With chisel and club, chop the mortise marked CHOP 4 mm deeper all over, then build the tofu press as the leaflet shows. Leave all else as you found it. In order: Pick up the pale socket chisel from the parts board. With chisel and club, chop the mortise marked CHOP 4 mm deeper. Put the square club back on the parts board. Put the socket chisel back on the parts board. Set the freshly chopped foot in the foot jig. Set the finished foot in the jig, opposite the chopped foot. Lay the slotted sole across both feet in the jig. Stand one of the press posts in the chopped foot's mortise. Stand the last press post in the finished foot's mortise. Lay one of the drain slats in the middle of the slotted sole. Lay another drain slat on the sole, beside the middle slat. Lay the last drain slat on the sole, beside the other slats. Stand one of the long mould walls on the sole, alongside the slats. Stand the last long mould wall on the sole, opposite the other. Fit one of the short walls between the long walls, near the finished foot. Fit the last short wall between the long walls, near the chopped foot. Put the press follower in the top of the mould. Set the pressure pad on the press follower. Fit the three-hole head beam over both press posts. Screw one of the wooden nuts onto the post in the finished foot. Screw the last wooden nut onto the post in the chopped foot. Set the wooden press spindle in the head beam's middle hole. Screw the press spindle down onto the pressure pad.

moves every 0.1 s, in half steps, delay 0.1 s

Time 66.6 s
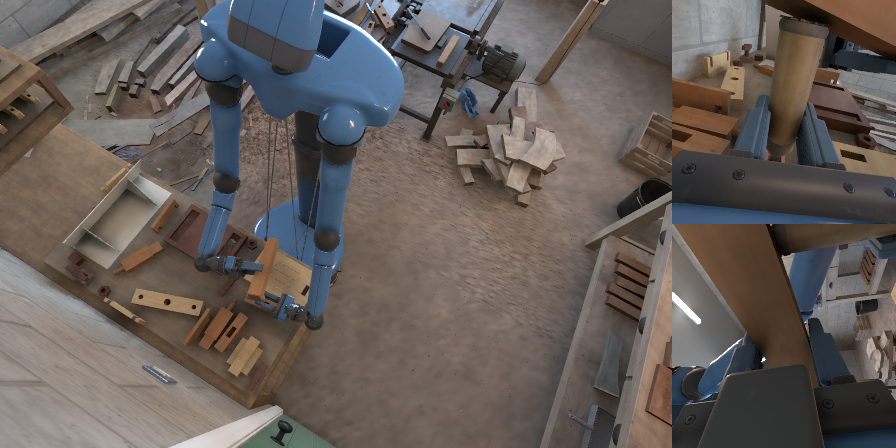C566 R452844352598486488513599490042e413835434 L445875331407499537537500593030e510834376

R494424502480494494490
R508616492538508510490
R512690490558514514490
R502538498512504502500
R490360504460490490490
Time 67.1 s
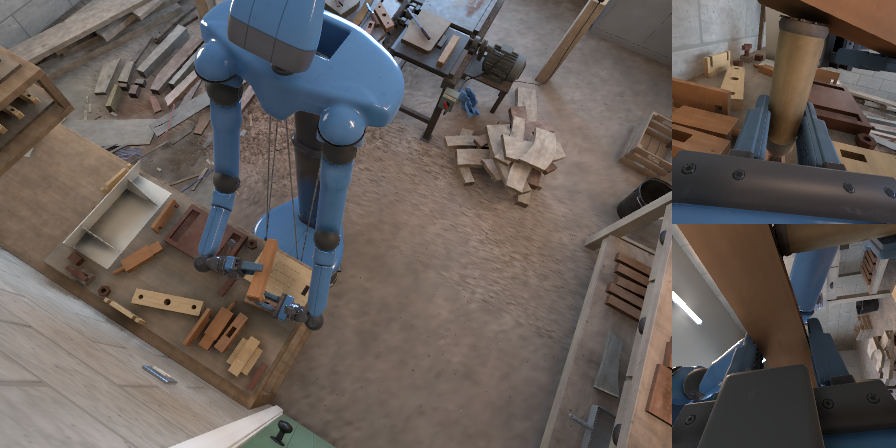C566 R452851351598488485511599495043e413835434 L445875331407499537537500593030e510833376

R488332506454486486490
R500502498504500500490
R510670486554514514490
R508644492544510512500
R496456502486496496500
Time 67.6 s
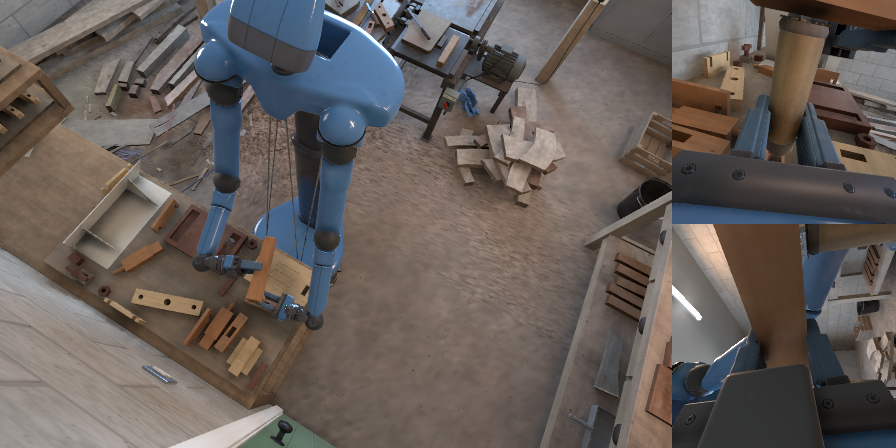C566 R452852351598488485512599498045e413835434 L445875331407499537537500593030e510834376

R486322506450486486490
R492390502470492494460
R506582494528506510490
R514696488562514516490
R504574496524506504490
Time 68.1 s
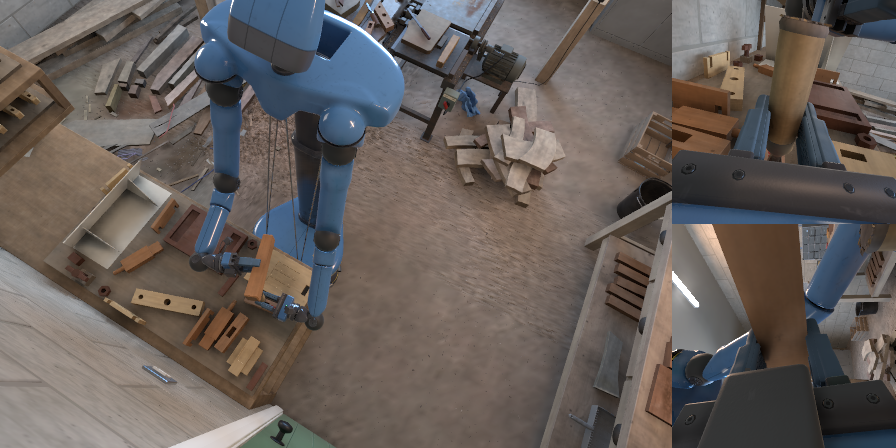C566 R453852351598490485510599498045e413835434 L445875331407499537537500593030e510834376

R490386504466492490490
R484316506446486484490
R496460500490496496490
R510644490546512512490
R512672492552514514490
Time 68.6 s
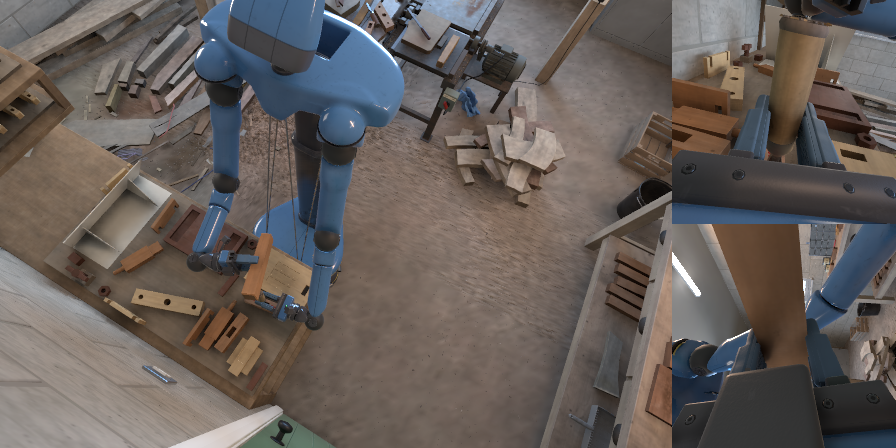C566 R452846351598487487512599492042e413835434 L445875331407499537537501593029e510834376

R500496500498500500500
R488340506456486486490
R488358504462488488460
R502544496516502504490
R512688488560514516490
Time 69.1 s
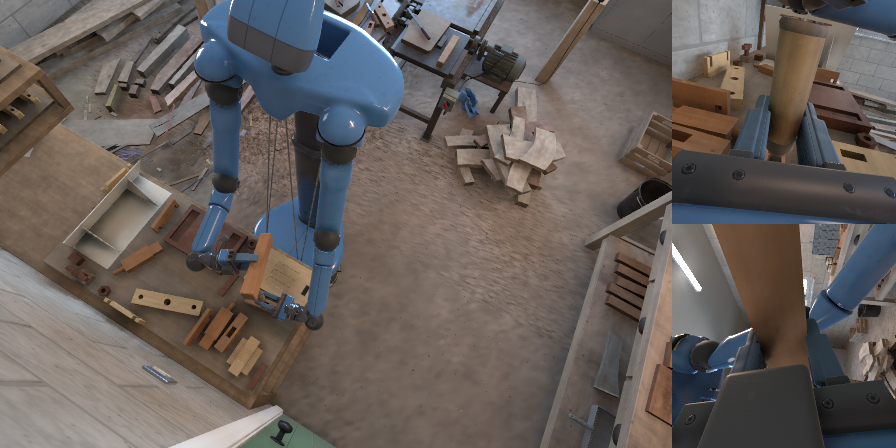C566 R451833352598482492516596479042e413835433 L445875331407499537537501593029e510833376

R508610494536508508490
R494418502476494494490
R486310508444486484490
R494422502478496494490
R508616492536510510490
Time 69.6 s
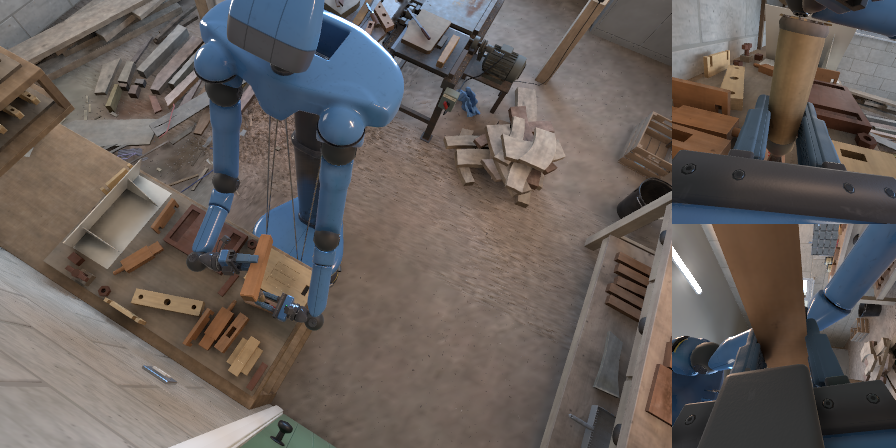C566 R451830352598481494517596476041e413835433 L445875331407499537537501593030e510834376

R512690490558514514490
R500536498512502502500
R488362504460490492490
R488334504454488488460
R502500498502500500490
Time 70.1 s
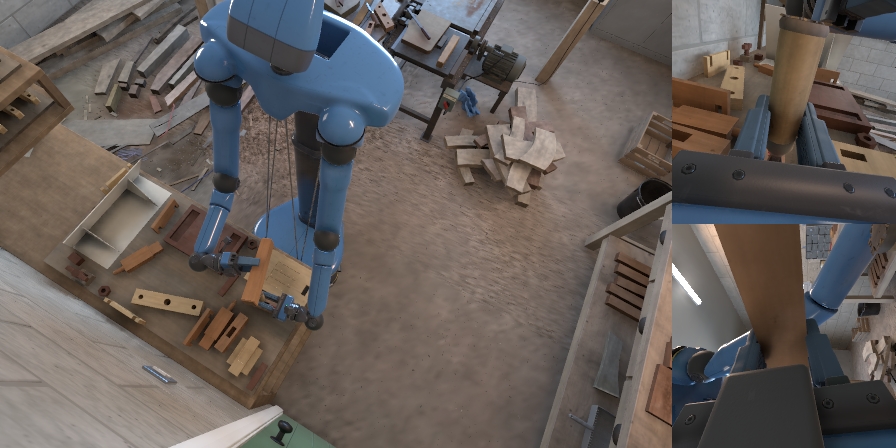C566 R451831352598482493516596478041e413835433 L445875331407499537537500593029e510834376

R512668488552512514490
R508646494544510512490
R496456502486498496500
R486322506452488486490
R490388504472490492460 L500510502
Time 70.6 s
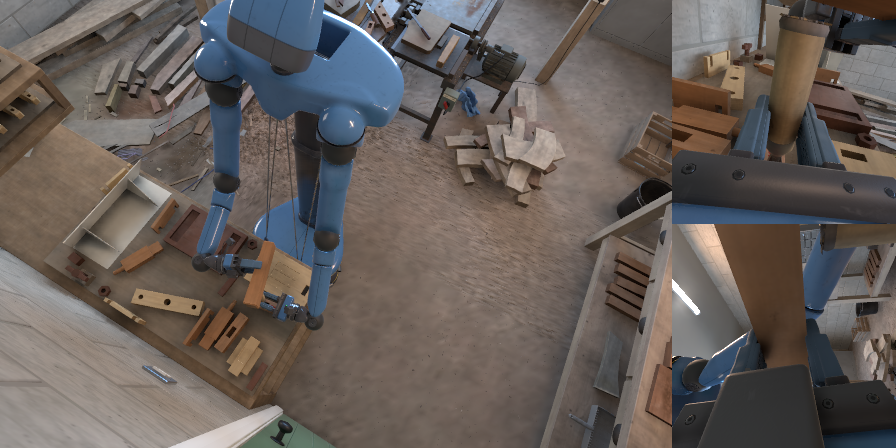C566 R451834352598482491516597479041e413835433 L445875331407499537537501593030e510834376

R506584494528504508490
R514698488560516516490
R504574496524506504490
R490388504468492490460
R486316506446486484490
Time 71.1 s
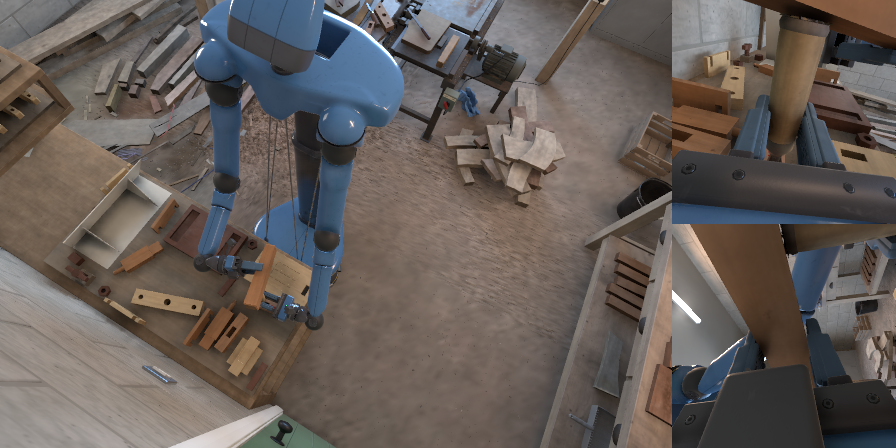C566 R452842352598485488514598488041e413835434 L445875331407499537537501593030e510834376

R498460500490496498490
R510646490546510512490
R510672492552514514490
R498496500500500500500
R488342506454488488490
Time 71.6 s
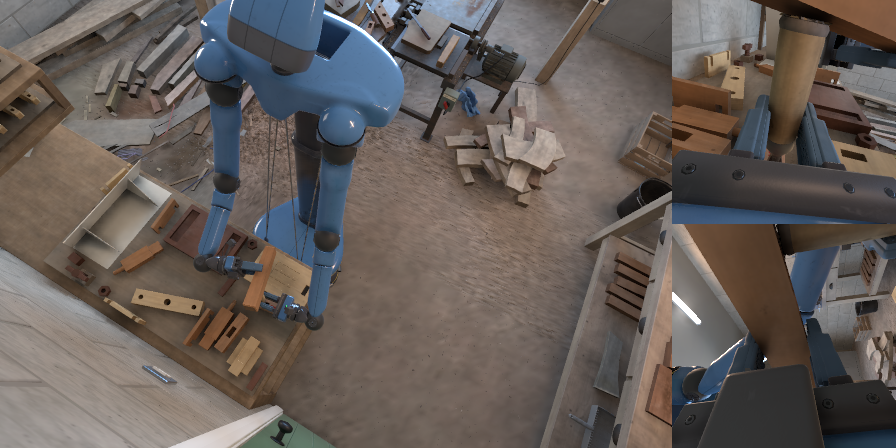C566 R452852351598489484510599497045e413835434 L445875331407499537537500593030e510833376

R490360504460488488460
R504542498516502504500
R514690488560514516500
R506614494534508508500
R492418502474496496500 L498510502
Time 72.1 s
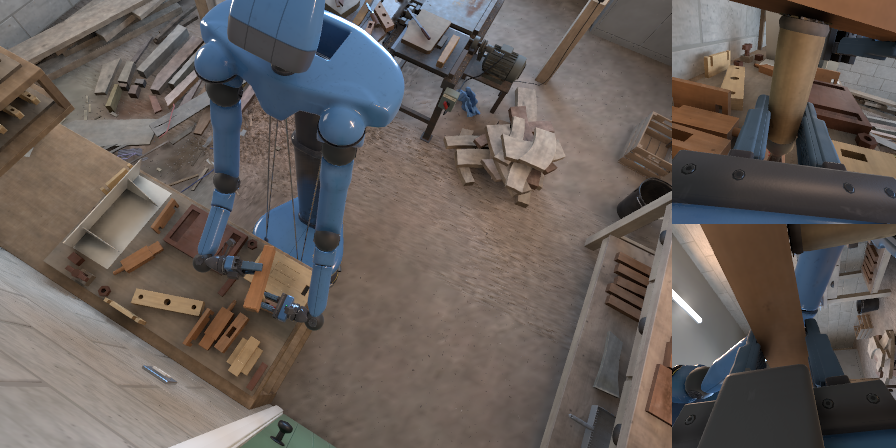C566 R453853351598488485512599498046e413835434 L445875331407499537537500593030e510834376

R486312506448486488500
R494424504480494494500
R508618492538510510500
R512692488558514516500
R502536498510502502500
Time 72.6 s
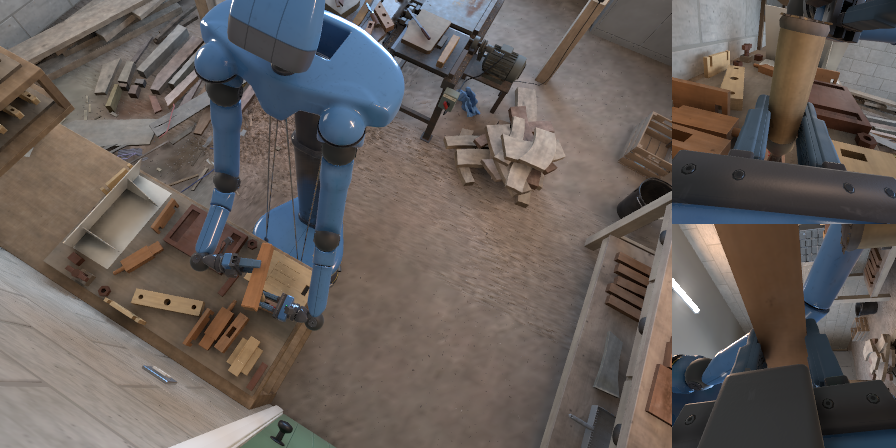C566 R452852351598490484510599499045e413835434 L445875331407499537537500593030e510833376

R490364506460490490500
R486306508444484484500
R490376506464490490500
R496462502488496496500
hold
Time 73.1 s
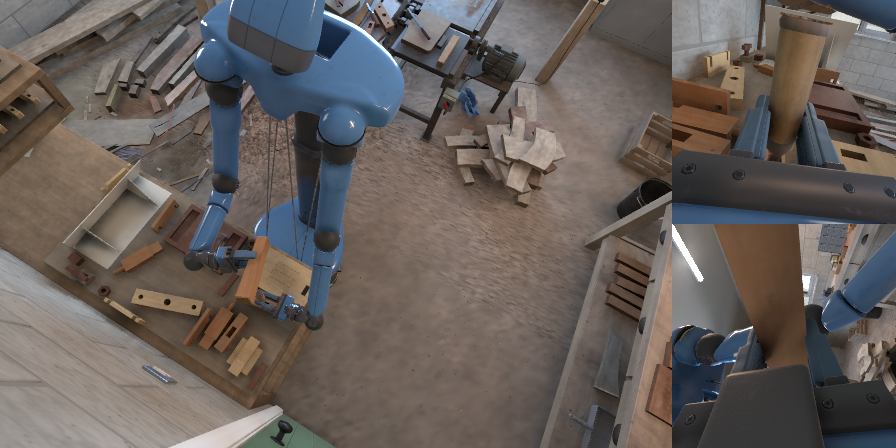C566 R450824353598479497519594471041e413834432 L445875331407498537537500593029e510833376

hold
R500498498
R500498500
R508500534498500500500 L500512502
R519506580496500504500
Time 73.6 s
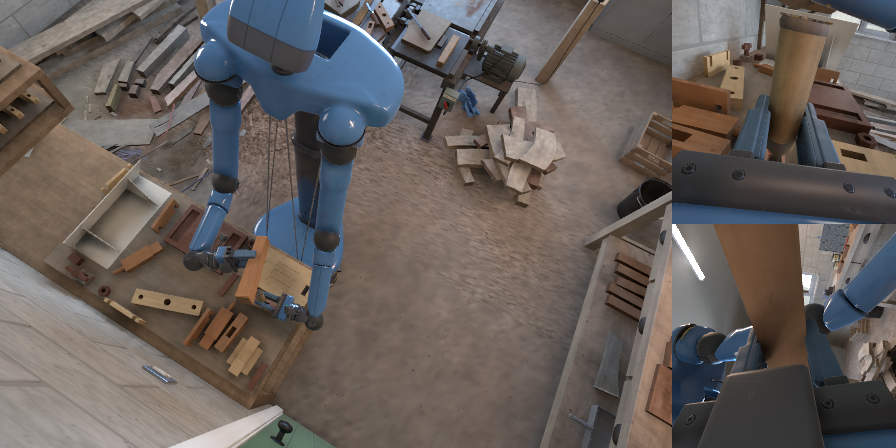C566 R451824356598479497519594471041e413836435 L445875331407498537537500593029e510833376

R524578570520504508500
R522678522554510512500
R518704492564512512500
R502540494512502502500
R486354504456490492500
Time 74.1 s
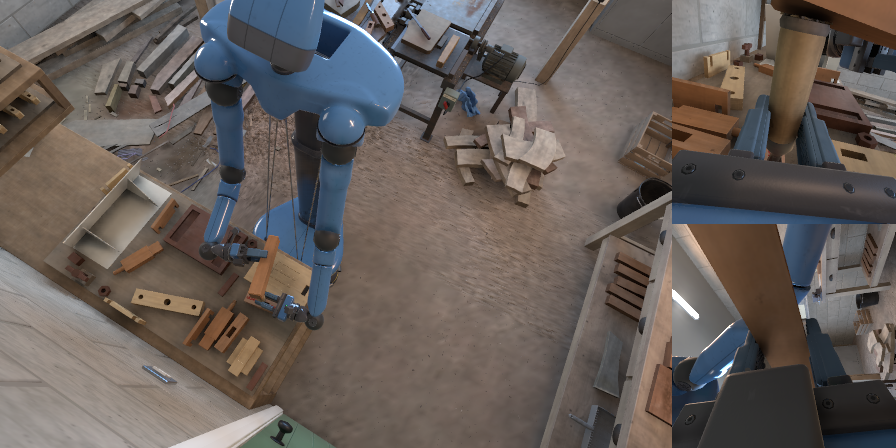C566 R456851364598488487512599495041e417841447 L445875331407498537537500593030e510833376

R486342506454490492500
R502520498508500502500
R514682488558512510500
R508614494536508506500 L498512500
R492414504472494496500
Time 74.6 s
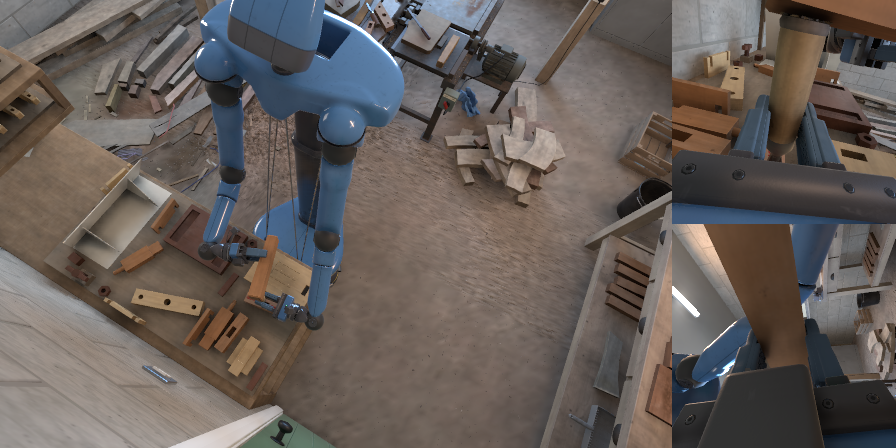C566 R456854364598489486511599499045e417841447 L445875331407498537537500593029e510833376

R482310508446486490500
R494442500484496498500
R512636488542510508500
R516674490554512508500
R500498500500500498500
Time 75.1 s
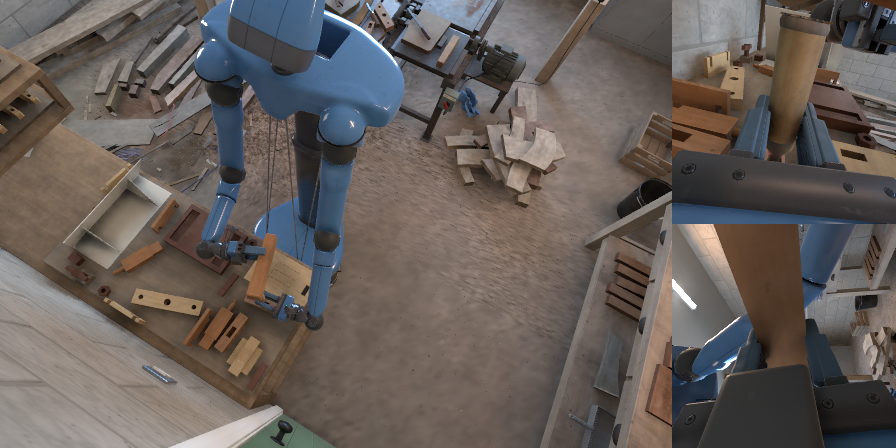C566 R456851364599489487511599497041e417841447 L445875331407498537537500593029e510833376

R484332508452488490500
R488372506464490492500
R506566494524502504500
R516694486562512512500
R506576496524506504500
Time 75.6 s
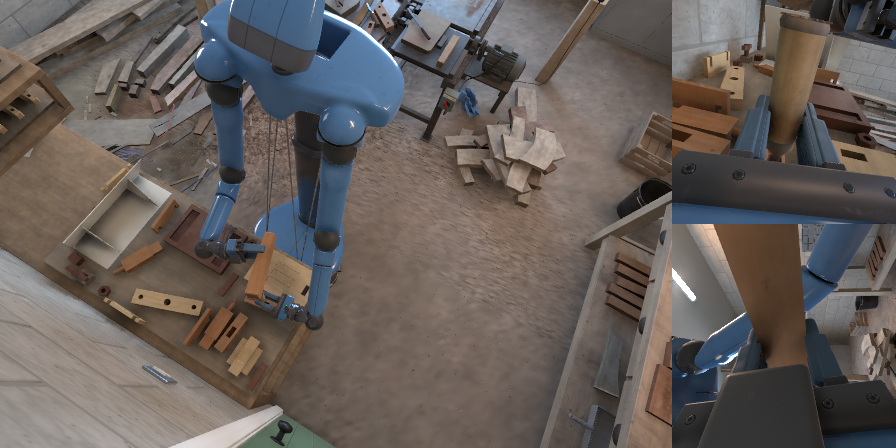C566 R455847364599488489512599493040e416841447 L445875331407498537537501593029e510833376

R488380506462492494500
R482322508448486490500
R498482498496498498500
R514664488552510508500
R512648492546510508500
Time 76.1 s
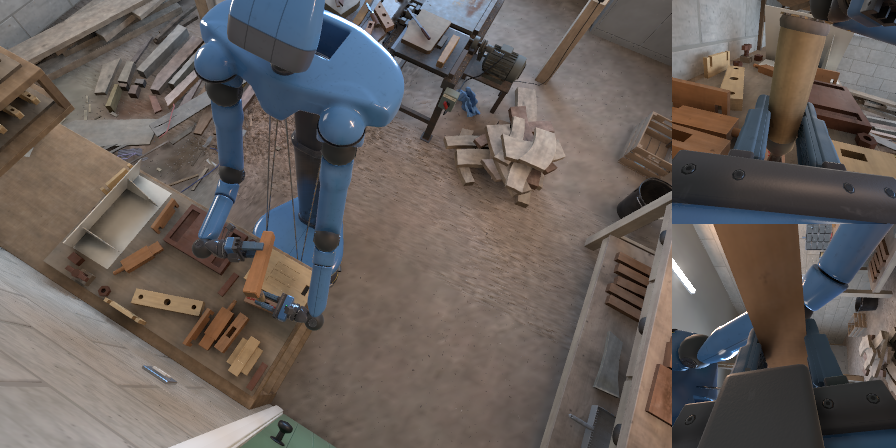C566 R455848364599488488511599495040e417841447 L445875331407498537537500593029e510833376

R496454502486498498500
R482316506446488490500
R490404502474492494500
R510606492534506506500
R516692488560514510500
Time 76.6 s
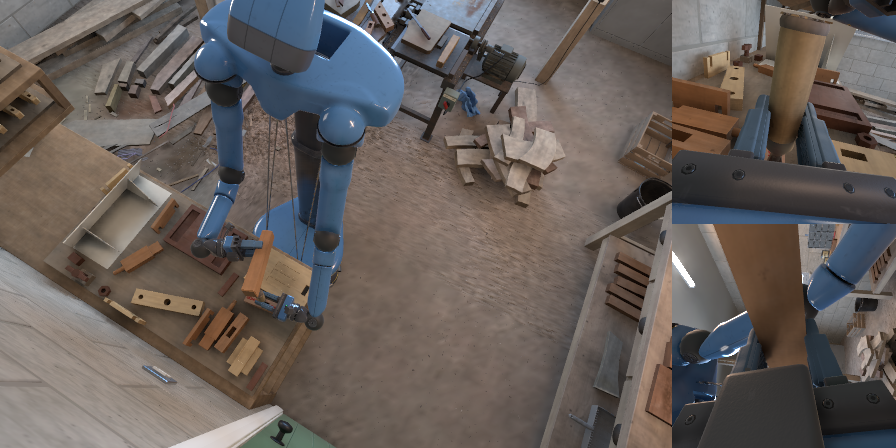C566 R455843364599487490512599489040e416841447 L445875331407498537537501593029e510833376

R502538498512502502500
R486354506456490492500
R486344506454490492500
R502524498508502502500
R516684486558512510500
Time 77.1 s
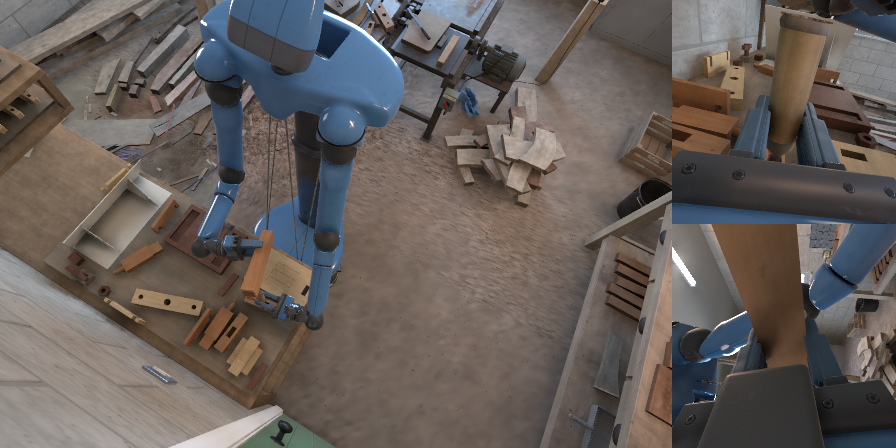C566 R455838365599485492513598483040e416841446 L445875331407498537537501593029e510833376

R510616494538508506500
R492414504472494496500
R482314508446486490500
R494440500484496496500
R512636490544510508500
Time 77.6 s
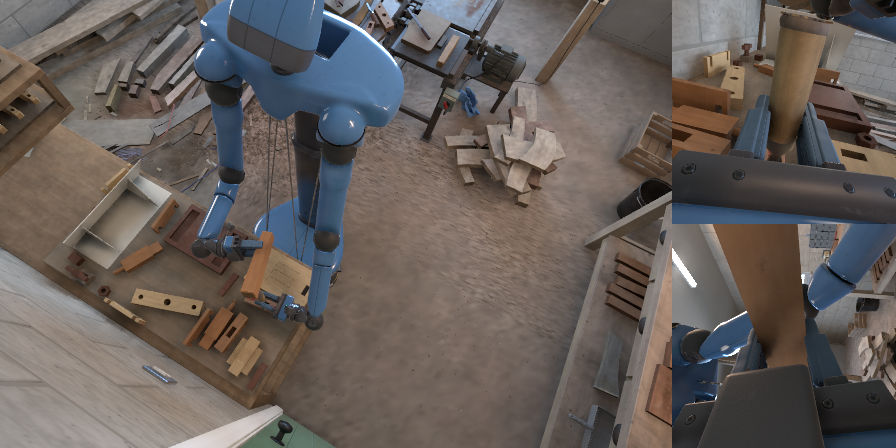C566 R454834365599484493514597479040e416840446 L445875331407498537537501593029e510833376

R514674490554512510500
R498500500498498500500 L498512502
R484332506450488490500
R488374504464492492500
R506566496522504504500
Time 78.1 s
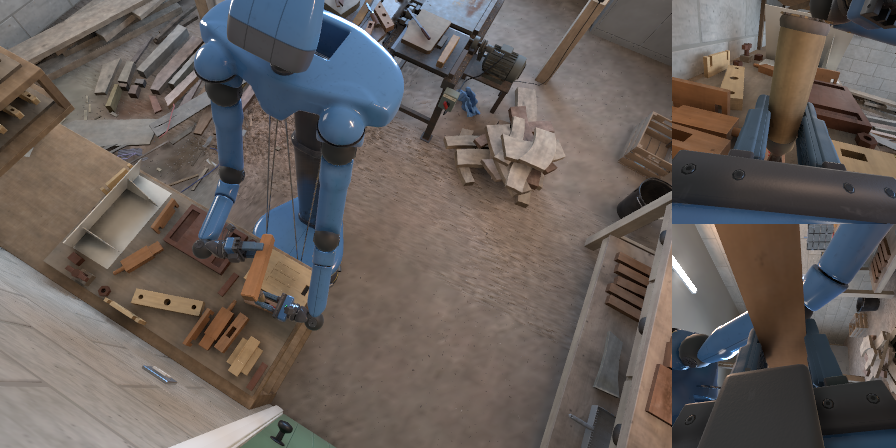C566 R454832365598484494515596477040e416840446 L445875331407498537537501593029e510833376

R516694488562512512500
R506576496524504504500
R488382504462492494500
R484322508444488488500
R498480500494498498500
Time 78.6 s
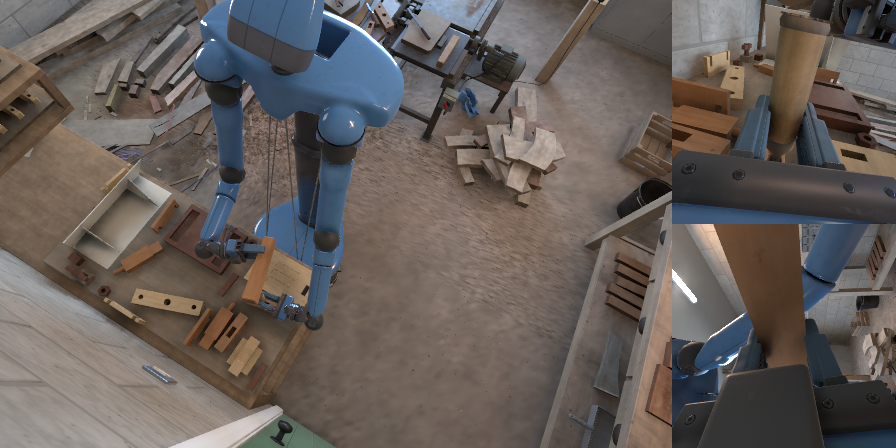C566 R454832365598483494515596477040e416840446 L445875331407499537537501593029e510833376

R514664488552510510500
R512648492546510508500
R496456502484498496500
R482318506446488490500
R490404502474492496500
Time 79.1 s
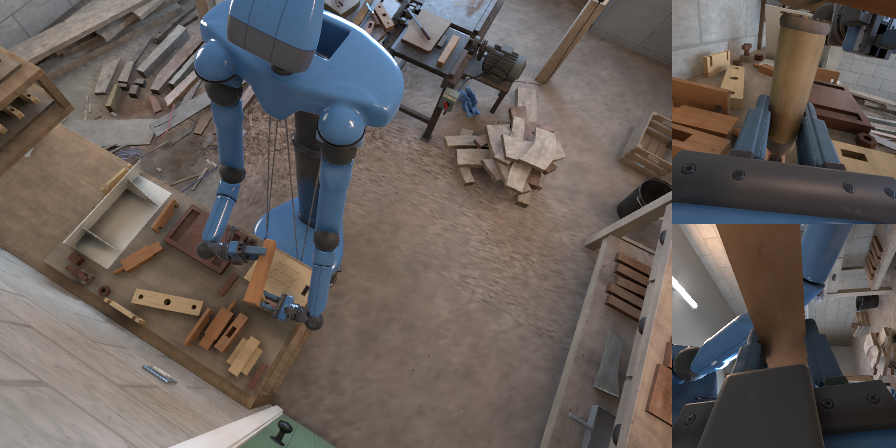C566 R455840365598485491513598485040e417841447 L445875331407499537537501593029e510833376

R510604492534506506500
R518692490560514510500
R502538498512504502500
R484354506456490494500
R484346506454488492500
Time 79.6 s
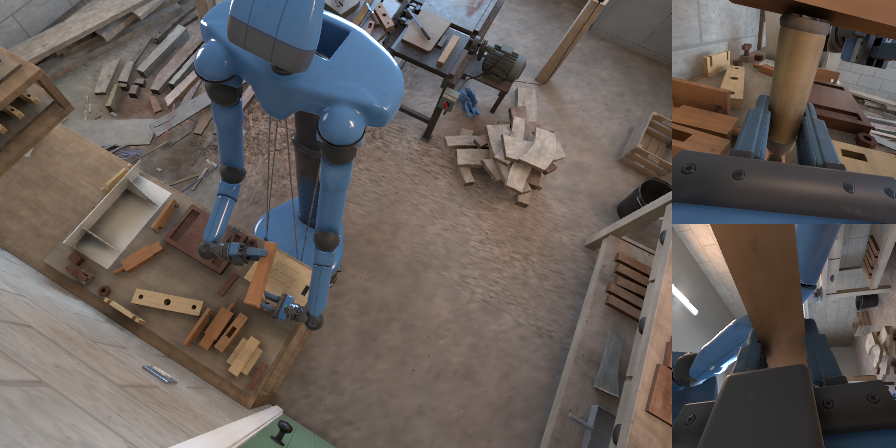C566 R454839365598485491513598484040e416841447 L445875331407499537537501593029e510833376

R504524498508500502500
R518684486558512510500
R510614494536508506500
R490416504472496496500
R480302508442488488500 L500512502
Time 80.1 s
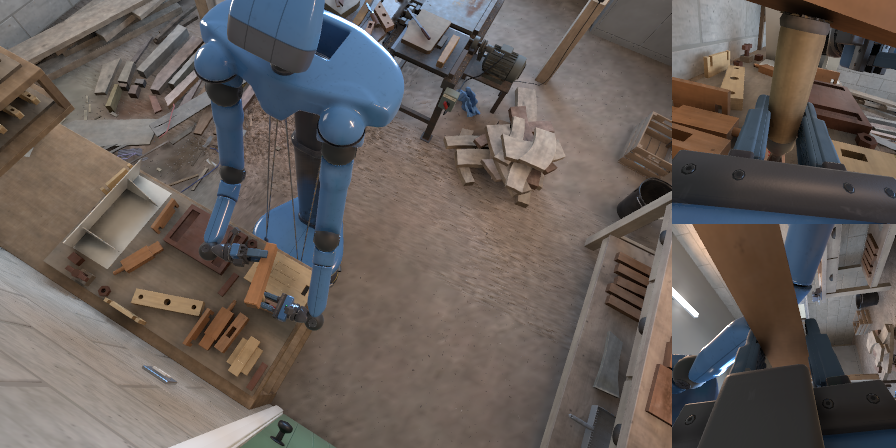C566 R456850364599488488511599495040e417841447 L445875331407499537537500593029e510833376

R486346508452488490500
R494442504
hold
R498498496498500498500
R500500498
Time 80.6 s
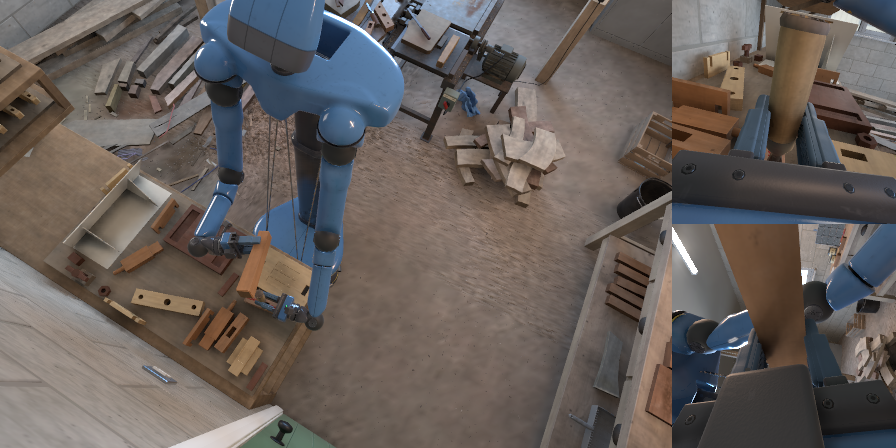C566 R453824366598481498517594471040e416840444 L445875331407498537537501593029e510833376

hold
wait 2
R500500496
R498500496496500498500
R498500496
R500500496498500500500
